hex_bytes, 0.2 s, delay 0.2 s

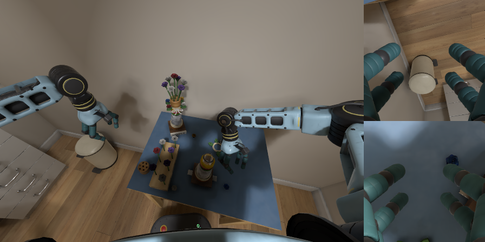R 223 563 209, 22 81 -54, -93 1 -36, 39, tips 19 -28 131, 19 27 131, -19 27 131, -19 -27 131. L -297 428 302, 0 100 0, -48 0 -88, 50, tips 19 33 130, 19 -33 131, -19 -33 131, -19 33 131. Base. Camera 649, 0 78 63, 100 0 0

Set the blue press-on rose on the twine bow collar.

8A18AF87D7BF7B8869A688008008008008008008008008008008008008008008008008008008D8800800800800800800800800800800800800800800800
